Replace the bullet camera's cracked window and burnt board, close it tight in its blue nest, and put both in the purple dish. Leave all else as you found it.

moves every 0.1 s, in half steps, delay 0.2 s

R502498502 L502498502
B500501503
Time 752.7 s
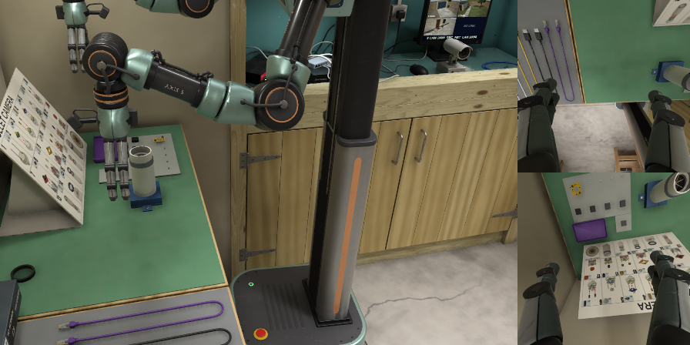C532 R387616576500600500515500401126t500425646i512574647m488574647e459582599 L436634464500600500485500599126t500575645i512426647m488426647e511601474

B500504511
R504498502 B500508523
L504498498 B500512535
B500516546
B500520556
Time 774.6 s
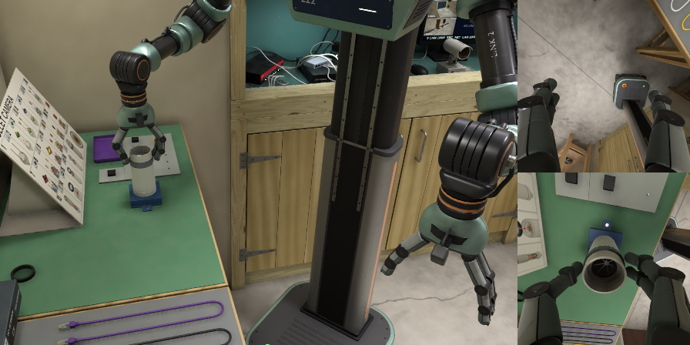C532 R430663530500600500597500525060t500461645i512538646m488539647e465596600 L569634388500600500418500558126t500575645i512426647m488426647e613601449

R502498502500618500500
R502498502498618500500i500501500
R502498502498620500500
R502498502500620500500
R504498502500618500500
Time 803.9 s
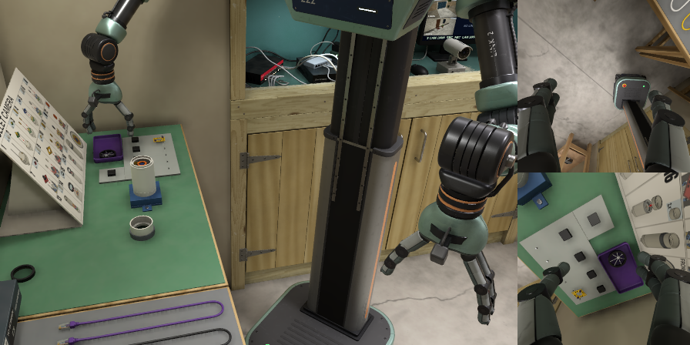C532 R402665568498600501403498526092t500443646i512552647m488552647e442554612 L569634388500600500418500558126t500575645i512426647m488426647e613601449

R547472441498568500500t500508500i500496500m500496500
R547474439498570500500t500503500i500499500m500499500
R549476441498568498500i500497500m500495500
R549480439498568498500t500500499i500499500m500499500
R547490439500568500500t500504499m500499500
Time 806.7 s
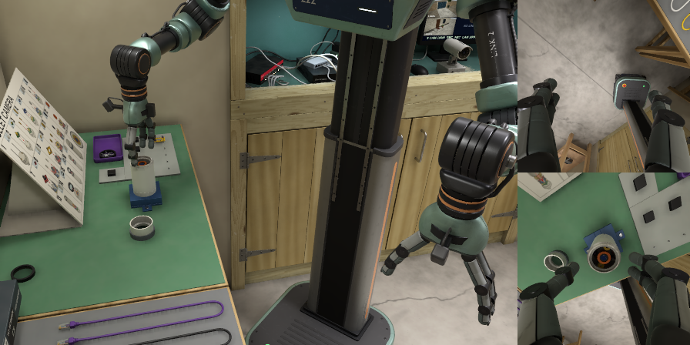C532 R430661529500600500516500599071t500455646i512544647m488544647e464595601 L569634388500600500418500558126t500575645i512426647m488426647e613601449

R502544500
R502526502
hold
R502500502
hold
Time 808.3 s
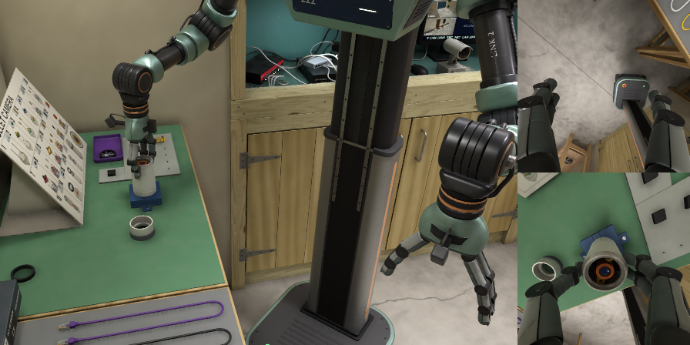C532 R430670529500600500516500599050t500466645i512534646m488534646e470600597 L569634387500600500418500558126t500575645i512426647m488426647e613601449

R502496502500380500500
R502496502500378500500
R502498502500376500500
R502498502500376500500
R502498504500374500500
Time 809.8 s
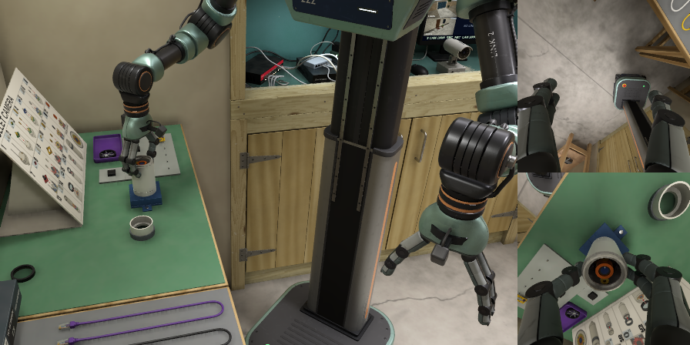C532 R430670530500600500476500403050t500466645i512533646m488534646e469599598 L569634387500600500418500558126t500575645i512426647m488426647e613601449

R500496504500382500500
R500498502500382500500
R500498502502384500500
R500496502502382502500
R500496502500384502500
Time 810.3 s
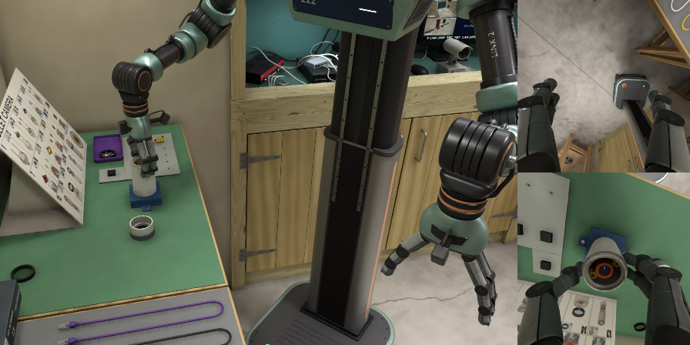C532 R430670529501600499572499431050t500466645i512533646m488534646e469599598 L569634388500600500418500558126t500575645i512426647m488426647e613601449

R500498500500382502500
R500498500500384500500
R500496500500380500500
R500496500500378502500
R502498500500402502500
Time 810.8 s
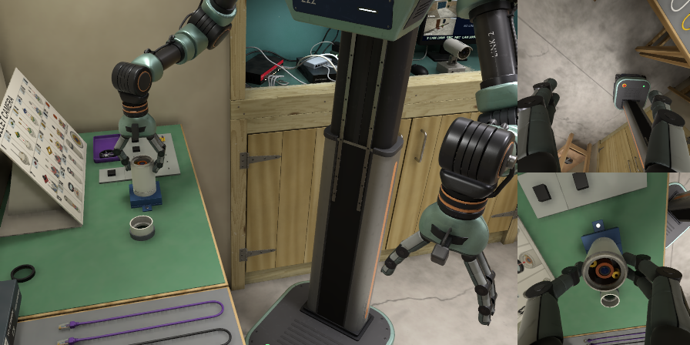C532 R430670529501600500596499527050t500466645i512533646m488534646e469600598 L569634388500600500418500558126t500575645i512426647m488426647e613601449

R502498500500448502500
hold
hold
R502498502500500500500
hold
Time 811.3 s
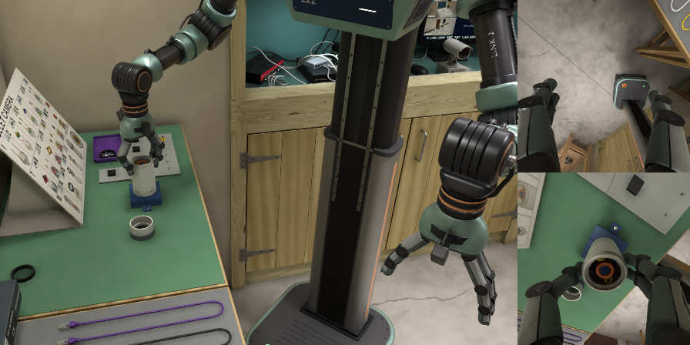C532 R430670529500600500568500574050t500466645i512533646m488534646e469600597 L569634388500600500418500558126t500575645i512426647m488426647e613601449

Rt500517496i500487497m500486497
R502498502500498500500t500501500i500499500m500499500
Rt500499500i500501500m500501500
R502498502500500500500t500498500i500503500m500503500
R500498502500528500500t500497500i500504500m500504500
R500498502500572500500
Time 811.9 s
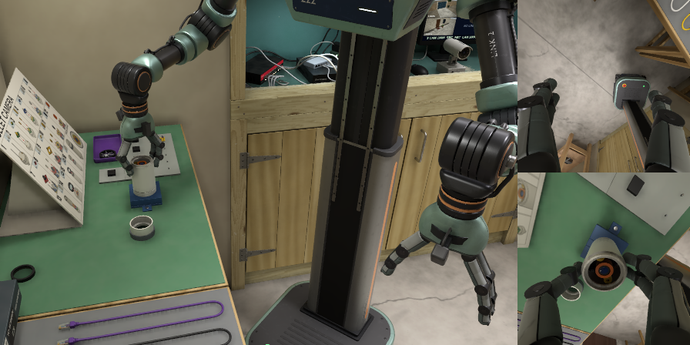C532 R430670529500600500567500574055t500463645i512535646m488536647e469600597 L569634388500600500418500558126t500575645i512426647m488426647e613601449

R500498502500606500500t500498500
R502498502500618500500
R502498504500620500500t500499500i500501500
R502498504500618502500
R502498502500620502500
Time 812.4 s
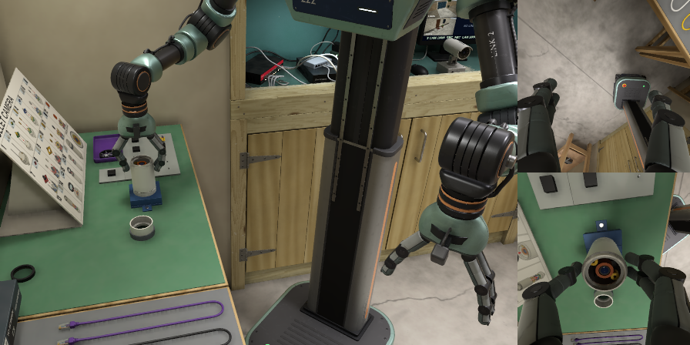C532 R430670529501600500600499499060t500461645i512538646m488538647e469600597 L569634388500600500418500558126t500575645i512426647m488426647e613601449

R502498502500620500500
R502498502500618500500
R502498502500618500500
R504498502498618500500
R504498502498620500500
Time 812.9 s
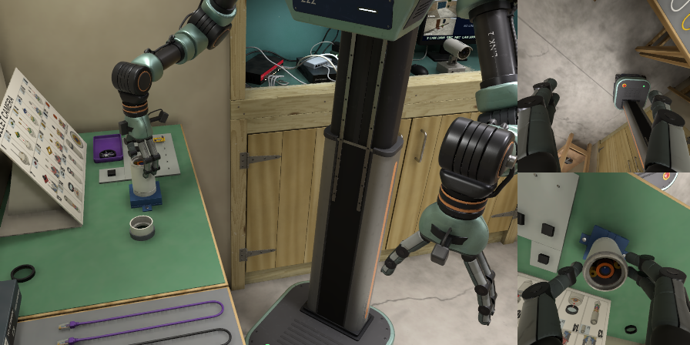C532 R430670530500600500549500413061t500461645i512538646m488539647e469600598 L569634388500600500418500558126t500575645i512426647m488426647e613601449

R502498502500618500500
R502498502500620500500
R502498500500618500500
R502498500500620500500
R502498500500618500500
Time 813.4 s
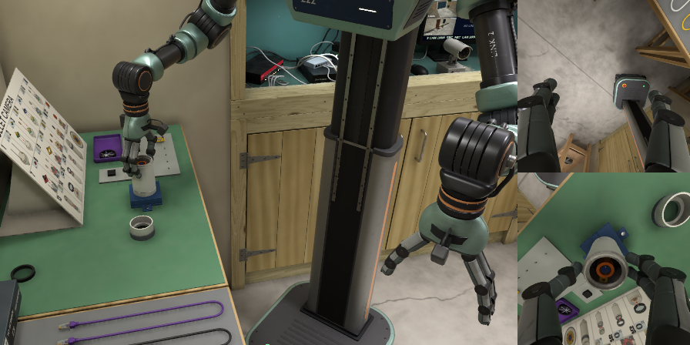C532 R430670530500600500447500415061t500461645i512538646m488539647e469599598 L569634388500600500418500558126t500575645i512426647m488426647e613601449

R502500500500616500500
R502498500500618500500
R502498500500618500500
R502498500500620500500
R502498500500620500500
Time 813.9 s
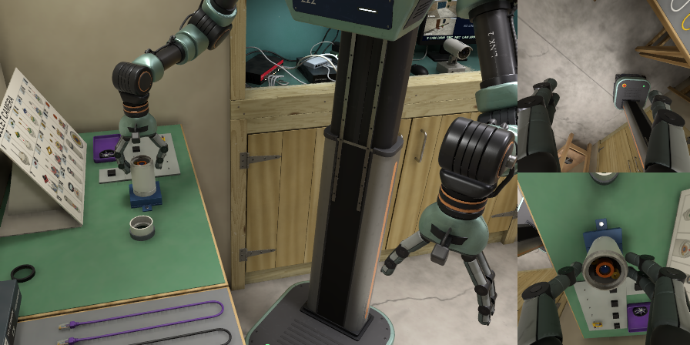C532 R430670529500600500400500503061t500461645i512538646m488539647e469600598 L569634388500600500418500558126t500575645i512426647m488426647e613601449

R500498500500618500500
R500498500500618502500
R500500502500620502500
R502500502500618500500
R500498502500618500500
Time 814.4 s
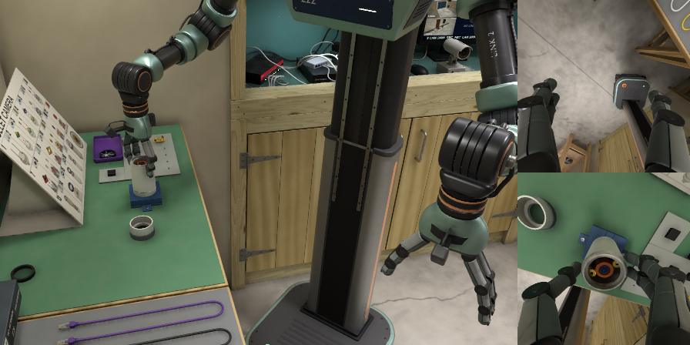C532 R430670529500600500454500589061t500461645i512538646m488539647e470600597 L569634388500600500418500558126t500575645i512426647m488426647e613601449

R500498500500606500500
R500498502500560500500
R502498502500524500500
hold
hold
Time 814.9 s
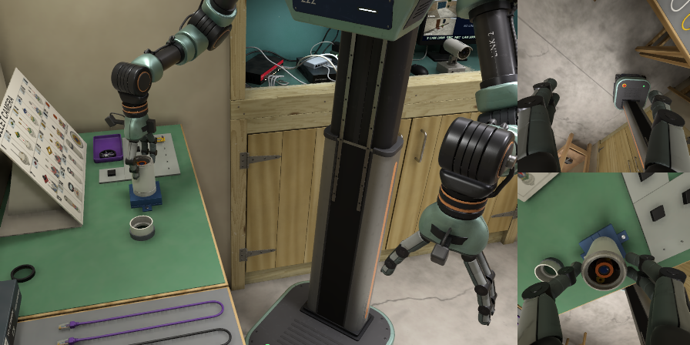C532 R430670529500600500522500598061t500461645i512538646m488539647e469600597 L569634388500600500418500558126t500575645i512426647m488426647e613601449

Rt500506500i500494500m500494500
Rt500501500i500499500m500499500
Rt500510499i500492499m500492499
Rt500521495i500485497m500485497
Rt500532489i500476494m500476494
Rt500531489i500476494m500477494
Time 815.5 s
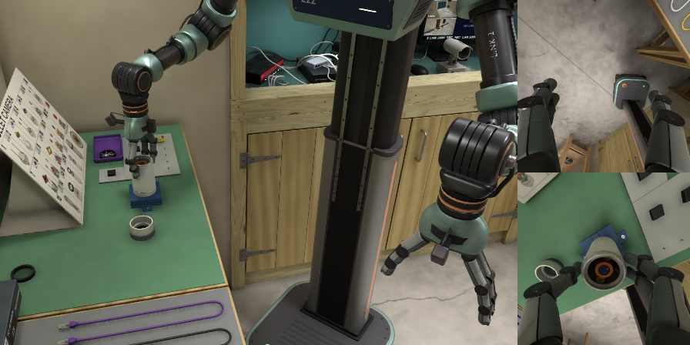C532 R430670529500600500522500598055t500463645i512535646m488535646e469600597 L569634387500600500418500558126t500575645i512426647m488426647e613601449

R502498502500486500500t500532489i500473493m500474493
R502498502500444500500
R502498502498404500500
R502498502498384500500
R502498502500380500500
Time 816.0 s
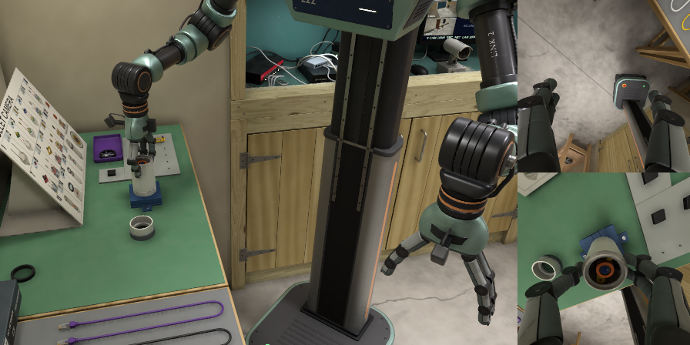C532 R430670529500600500497500600049t500467644i512534646m488533646e469600597 L569634388500600500418500558126t500575645i512426647m488426647e613601449

R502498502500382502500
R502498502500382500500
R502498502500382500500
R502498502500380500500
R502498504498380500500
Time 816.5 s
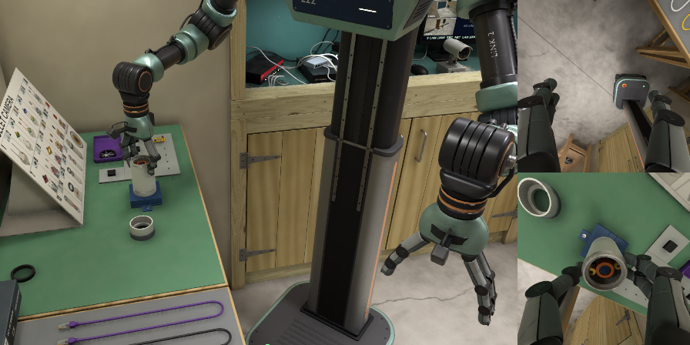C532 R430670529500600500412500547049t500467644i512534646m488533646e470600597 L569634387500600500418500558126t500575645i512426647m488426647e613601449

R502498504500380500500
R502498504500382500500
R502498504500380500500
R502498504500382498500
R502498504502382500500
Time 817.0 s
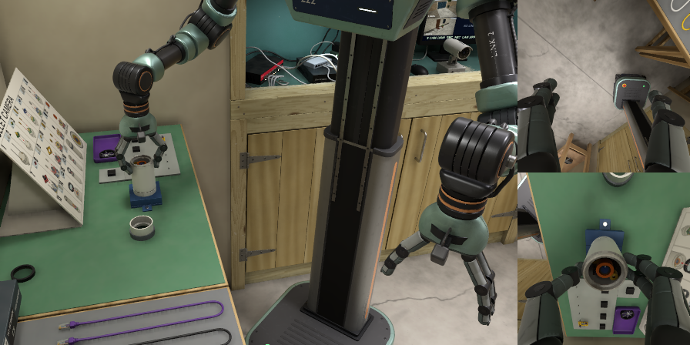C532 R430670529500600500416499446049t500467644i512534646m488533646e469599598 L569634387500600500418500558126t500575645i512426647m488426647e613601449

R502498502502382500500
R502498502500382500500
R500498504500380500500
R500498504502380500500
R500496502502380500500
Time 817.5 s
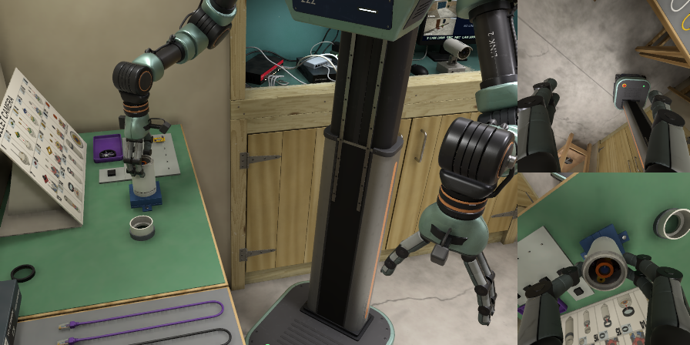C532 R430670529500600499494499400049t500467644i512534646m488533646e469599598 L569634387500600500418500558126t500575645i512426647m488426647e613601449

R500498502502380500500
R500498502502380500500
R500498502500380502500
R500498502500382502500
R500498502500380502500
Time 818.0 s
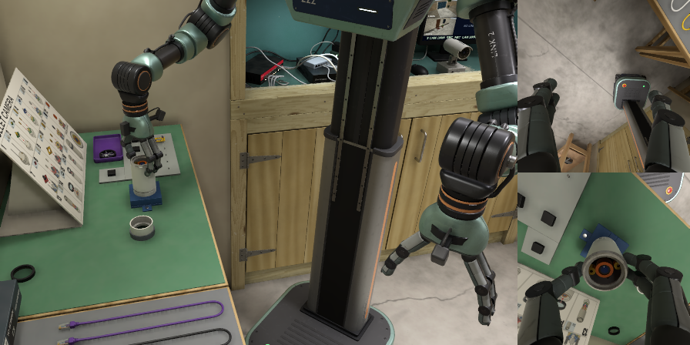C532 R430670529501600500589499455049t500467644i512534646m488533646e469599598 L569634387500600500418500558126t500575645i512426647m488426647e613601449

R500498502502382500500
R500498500500382500500
R502498500500386502500
R502498502500424502500
R502498502500468500500
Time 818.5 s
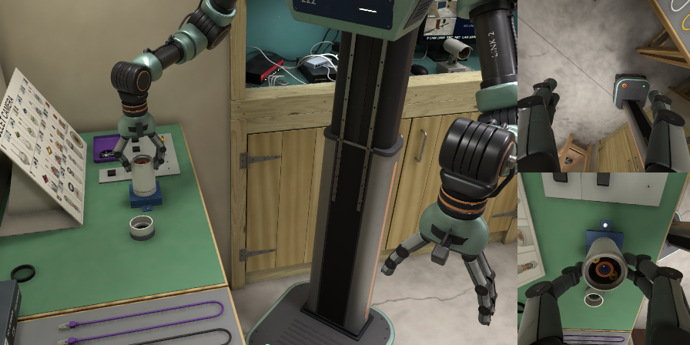C532 R430670529501600500583499555049t500467644i512534646m488533646e469600598 L569634387500600500418500558126t500575645i512426647m488426647e613601449

hold
hold
R500498502500500502500t500526492i500478495m500479495
R502498502500498502500t500510498i500492499m500492499
Rt500499500i500501500m500501500
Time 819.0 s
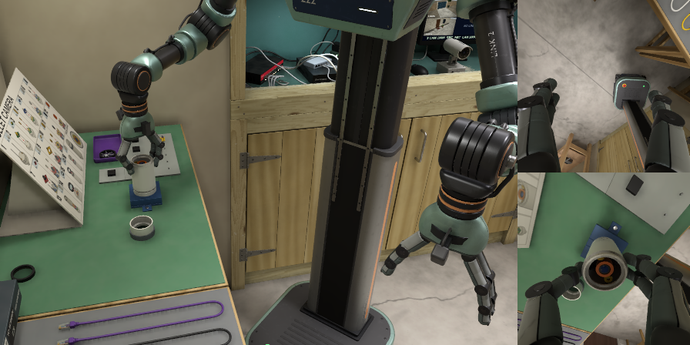C532 R430669529501600500568500574049t500467644i512534646m488533646e469600597 L569634387500600500418500558126t500575645i512426647m488426647e613601449

R500498502500508500500t500498500i500502500m500502500
R500498502500548500500t500498500i500503500m500503500
R500498502500590500500t500497500i500503500m500503500
R502498502500614500500i500503500m500503500
R502498504498618500500i500502500
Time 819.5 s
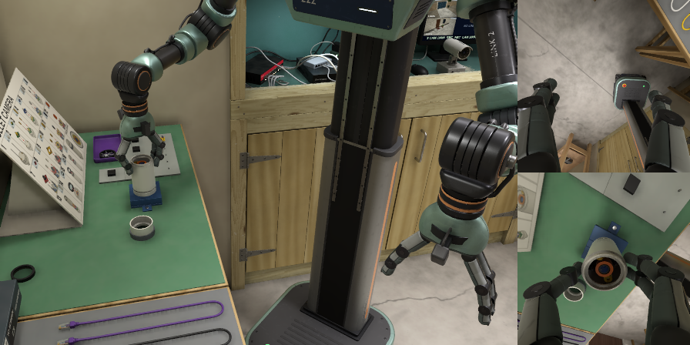C532 R430669529500600500582500557056t500463645i512536646m488536646e469600597 L569634388500600500418500558126t500575645i512426647m488426647e613601449

R502498504500618500500
R502498502500620500500t500499500
R502500500500618500500
R502500502500618500500
R502498502500620500500t500499501
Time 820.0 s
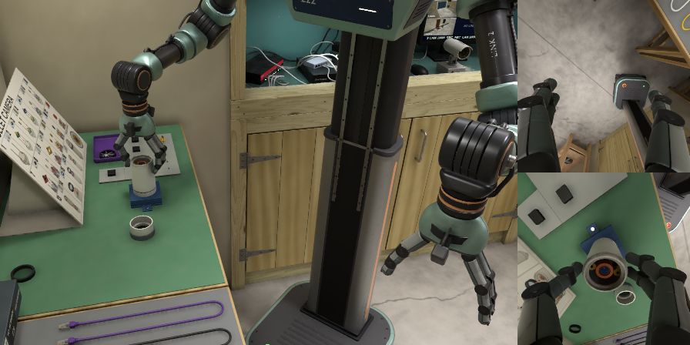C532 R430669530500600500591500458060t500461645i512538646m488538646e469599598 L569634388500600500418500558126t500575645i512426647m488426647e613601449

R502498502500618500500
R502498502500620500500
R504498502500616500500
R504498502500620500500
R502498502500618500500
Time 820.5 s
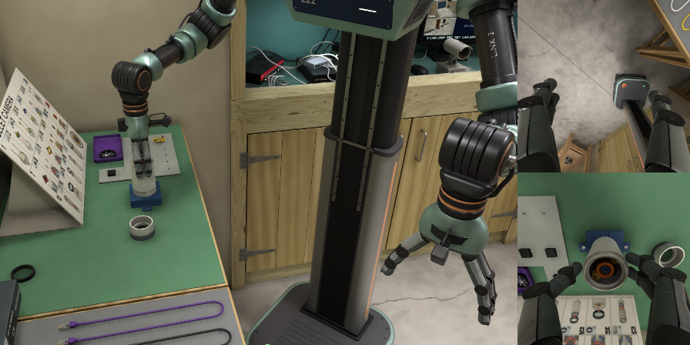C532 R430669530500600500508500400061t500460646i512538646m488538646e469599598 L569634388500600500418500558126t500575645i512426647m488426647e613601449

R502498500500618500500
R502498500500620500500
R502498500500618500500
R502498500500616500500
R502498500500620500500
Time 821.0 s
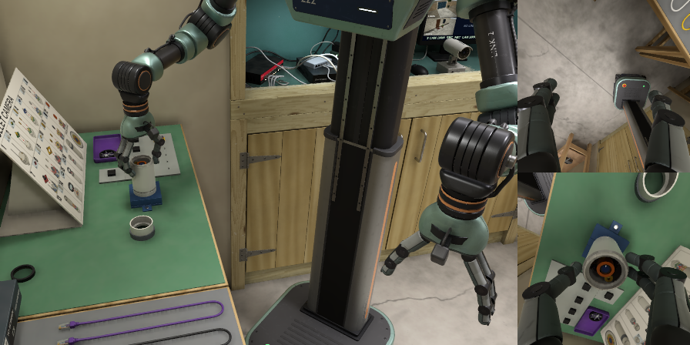C532 R430669530501600500423500436061t500460646i512538646m488538646e469599598 L569634388500600500418500558126t500575645i512426647m488426647e613601449

R502498500500620502500
R502498500500618502500
R502498500500620500500
R500498500500620500500
R500498500500620500500
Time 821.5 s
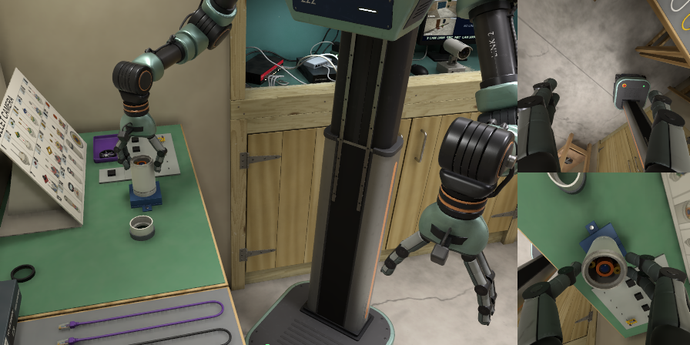C532 R430669529500600500410500544061t500460646i512538646m488538646e469600598 L569634388500600500418500558126t500575645i512426647m488426647e613601449

R500500502500620500500
R500500502500618500500
R500498502500616500500
R500498500500584500500
R500498502500540500500
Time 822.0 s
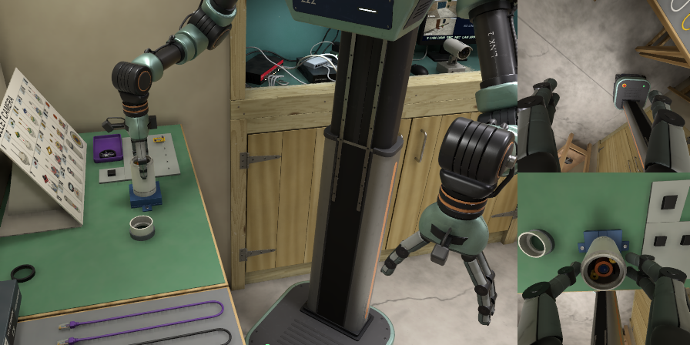C532 R430670529500600500484500599061t500460646i512538646m488538646e469600597 L569634388500600500418500558126t500575645i512426647m488426647e613601449

hold
R502498502
hold
hold
Rt500506500i500494501m500494501
Rt500502499i500499500m500499500
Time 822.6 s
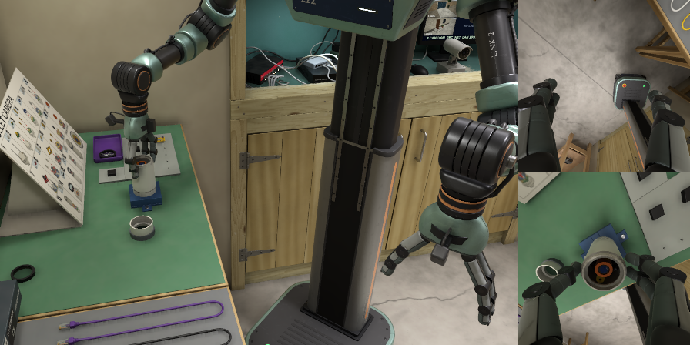C532 R430669529501600500522500598061t500460646i512538646m488538646e469600597 L569634388500600500418500558126t500575645i512426647m488426647e613601449

Rt500511498i500492499m500492499
Rt500522495i500484497m500484497
Rt500532490i500475494m500475494
Rt500531490i500476494m500475494
R502498502500486502500t500533488i500474493m500473493
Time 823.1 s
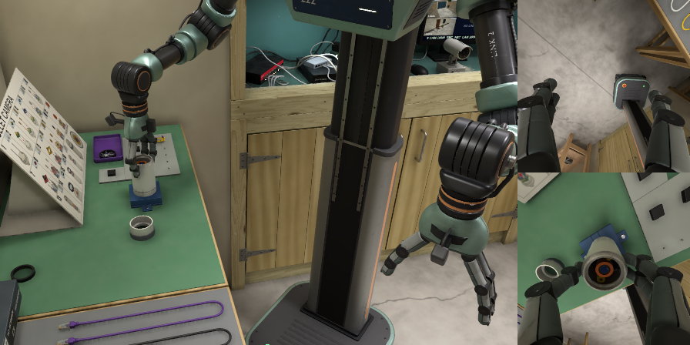C532 R430670529501600500522500598050t500466645i512533646m488534646e469600597 L569634387500600500418500558126t500575645i512426647m488426647e613601449

R502498502500444502500
R502498502500404500500
R502498502500384500500
R502498502500380500500
R502498502500382500500
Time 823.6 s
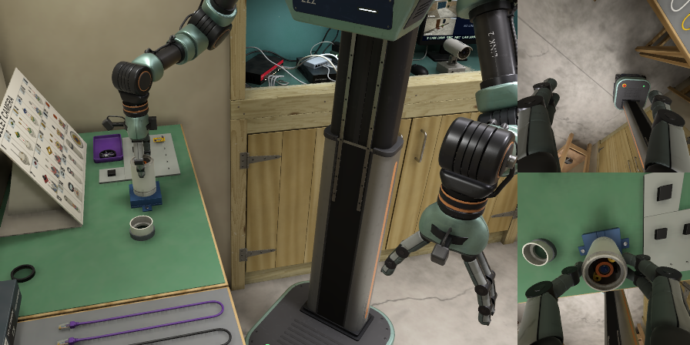C532 R430669529500600500466500594049t500466645i512533646m488533646e469600597 L569634387500600500418500558126t500575645i512426647m488426647e613601449

R504498502500382500500
R502498504500382500500
R502498504500380500500
R502498504500382500500
R502498504500380500500
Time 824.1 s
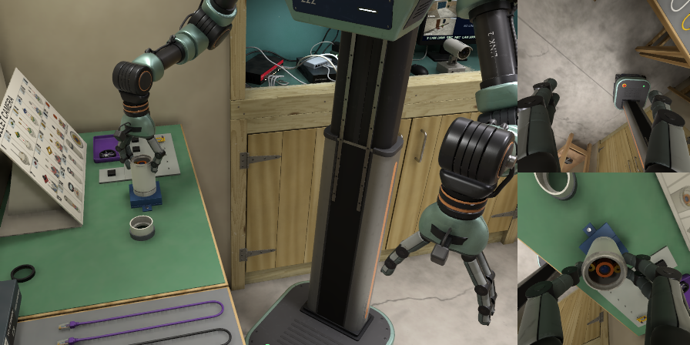C532 R430669529500600500404500528049t500466645i512533646m488533646e469600598 L569634387500600500418500558126t500575645i512426647m488426647e613601449

R502498504500382500500
R502498504500380500500
R502498504500380498500
R502498504500380498500
R500498504500382500500
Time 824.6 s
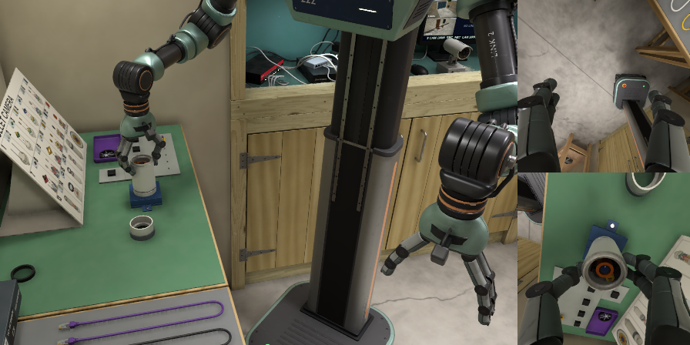C532 R430669530500600500437500422049t500466645i512533646m488533646e469599598 L569634387500600500418500558126t500575645i512426647m488426647e613601449

R500498504500382500500
R500498502502380500500
R500498502502382500500
R500498502502380500500
R500496504500382500500
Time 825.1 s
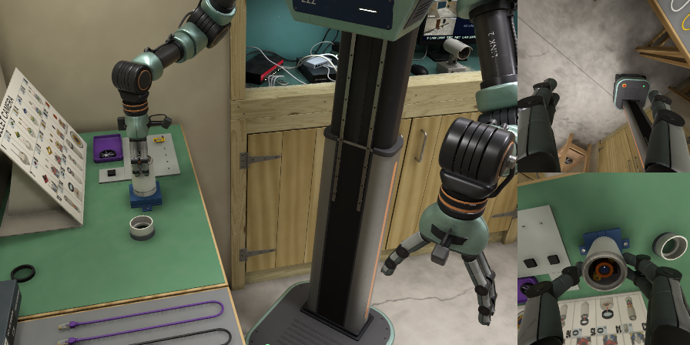C532 R430669529500600500536499407049t500466645i512533646m488533646e469599598 L569634387500600500418500558126t500575645i512426647m488426647e613601449

R500498502500382502500
R500498502500380502500
R500498502500382502500
R500498502500384500500
R500498500500380500500
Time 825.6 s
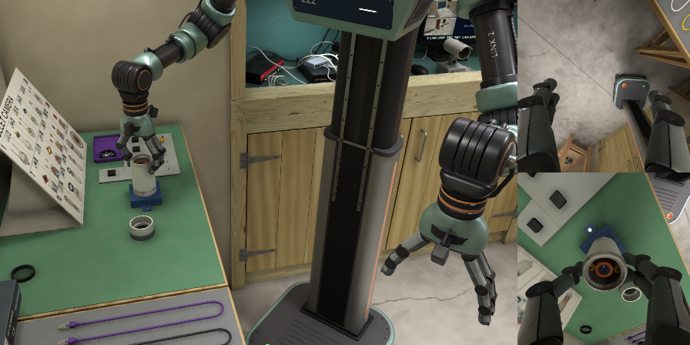C532 R430669529500600499597500475049t500466645i512533646m488533646e469599598 L569634388500600500418500558126t500575645i512426647m488426647e613601449

R502498500500382502500
R502498500500388502500
R502498502500424502500
R502498502500468500500
hold
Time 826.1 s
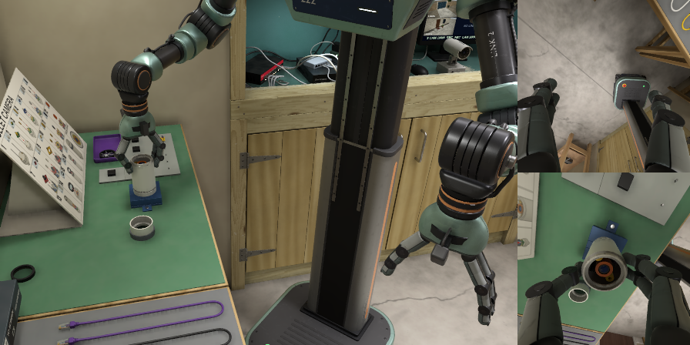C532 R430669529500600500570500571049t500466645i512533646m488533646e469599598 L569634387500600500418500558126t500575645i512426647m488426647e613601449

hold
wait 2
R500498502500498500500t500526492i500479495m500479495
Rt500510498i500492499m500492499
Rt500499500i500501500m500501500
R502498502500508502500t500498500i500502500m500502500
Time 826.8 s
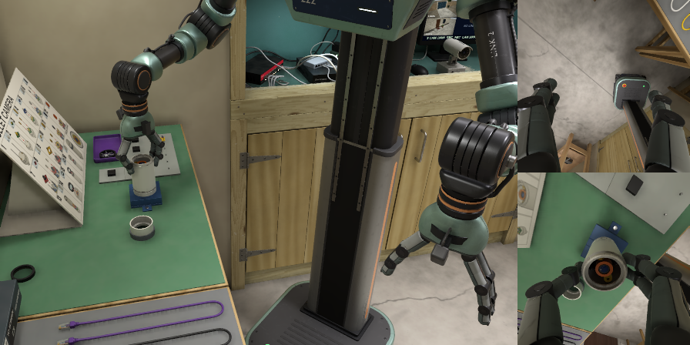C532 R430669529501600500567500574050t500466645i512533646m488533646e469599598 L569634388500600500418500558126t500575645i512426647m488426647e613601449

R502498502500546502500t500497500i500503500m500503500
R502498502500586500500t500497500i500504500m500504500
R500498502500610500500m500503500
R500498502500614500500t500498500
R502498502500612500500t500499500
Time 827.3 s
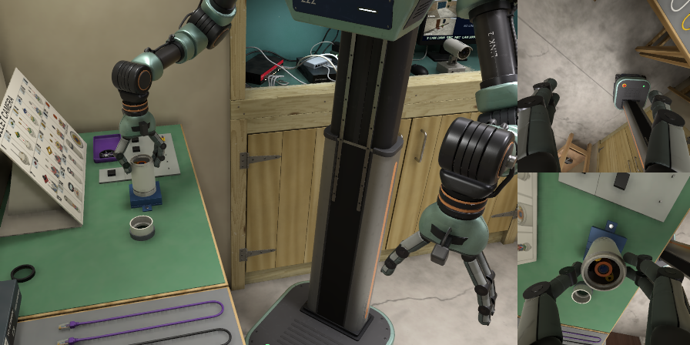C532 R430669529500600500591500541058t500462645i512537646m488537646e469599598 L569634388500600500418500558126t500575645i512426647m488426647e613601449

R502498502500614500500m500501500
R502498504500616500500
R502498504500614500500
R502498502500614500500i500501500
R502498502500614500500
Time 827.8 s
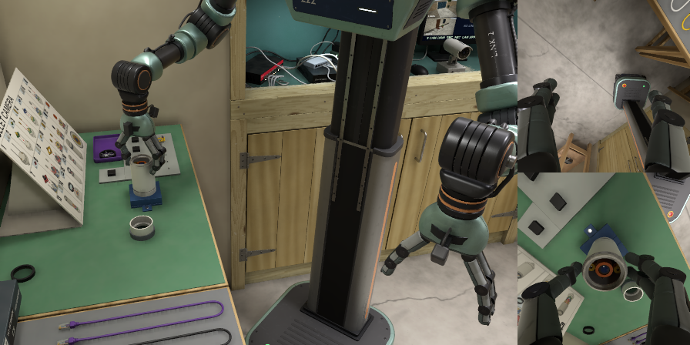C532 R430669530500600500584500445061t500461645i512538646m488539646e469599598 L569634388500600500418500558126t500575645i512426647m488426647e613601449

R502500502500612500500
R504500502500606500500
R504498500498570500500
hold
R500498502500506500500
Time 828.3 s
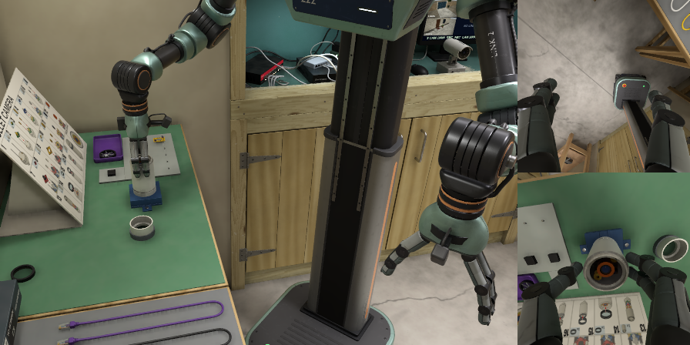C532 R430669530500600500503500400061t500461645i512539646m488539646e469599598 L569634388500600500418500558126t500575645i512426647m488426647e613601449

hold
hold
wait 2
Rt500508500i500492500m500492500
Rt500504500i500497500m500497500
Rt500514498i500490499m500490499
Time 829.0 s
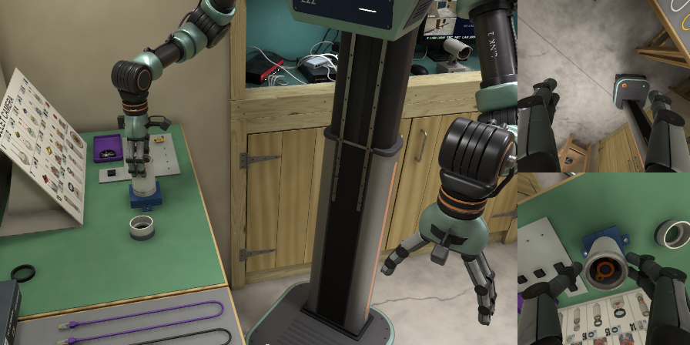C532 R430669530501600500497500400061t500461645i512539646m488539646e469599598 L569634388500600500418500558126t500575645i512426647m488426647e613601449

Rt500523494i500483496m500482496
R502498502t500530490i500476494m500475494
Ri500476494
R502498502500476502500t500531489i500473493m500473493
R500498500500432502500
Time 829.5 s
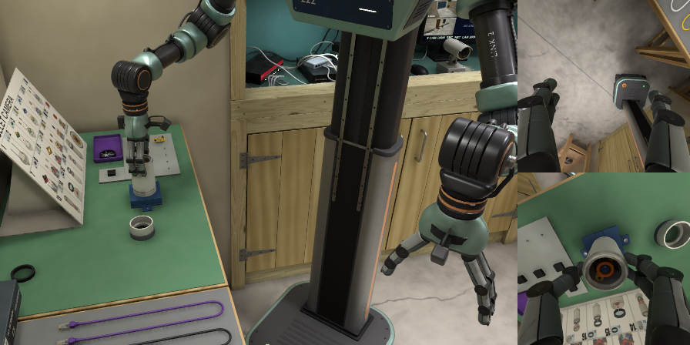C532 R430669530501600500497500400050t500467645i512534646m488534646e469599598 L569634388500600500418500558126t500575645i512426647m488426647e613601449

R500498500500400500500m500473493
R500496502500390500500
R500496502500384500500
R500498500500384500500
R500498500500388500500
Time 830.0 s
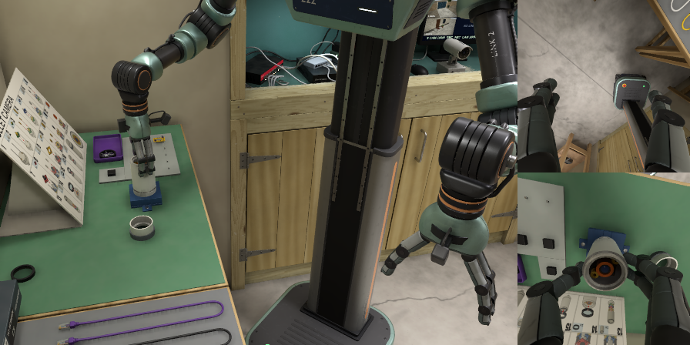C532 R430669530500600500563500422049t500467645i512534646m488534646e469599598 L569634387500600500418500558126t500575645i512426647m488426647e613601449

R502498500500388500500
R502498502500386500500
R502498502500386500500
R502498502500384500500
R502498500500386500500
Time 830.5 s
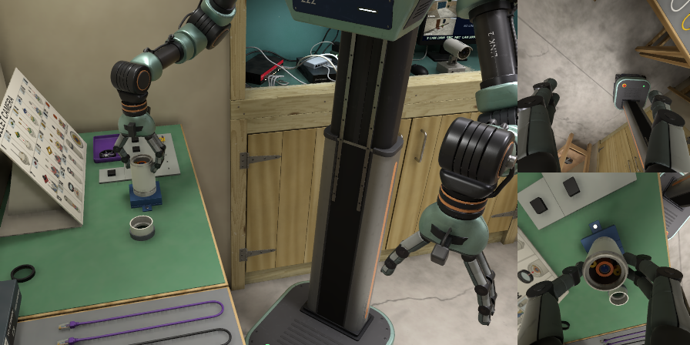C532 R429669529500600500599500512049t500467645i512534646m488534646e469599598 L569634387500600500418500558126t500575645i512426647m488426647e613601449

R502494500500410500500
R502490502500454500500
R502486502
R502484502
R502486502500500500500
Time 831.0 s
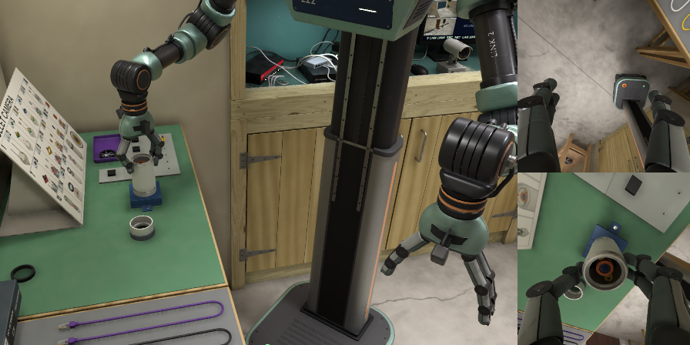C532 R430668529500600500568500573049t500467645i512534646m488534646e468599598 L569634388500600500418500558126t500575645i512426647m488426647e613601449

hold
hold
hold
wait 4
R502474500
R502452500
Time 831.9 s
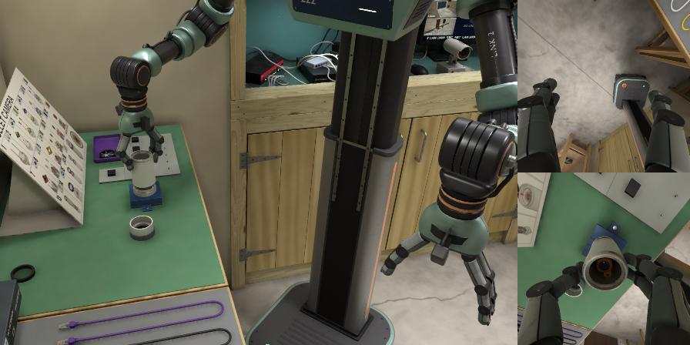C532 R430666529500600500568500573049t500467645i512534646m488534646e467598599 L569634388500600500418500558126t500575645i512426647m488426647e613601449

R502438502
R502438502
R500436502
R502436500
R509438495
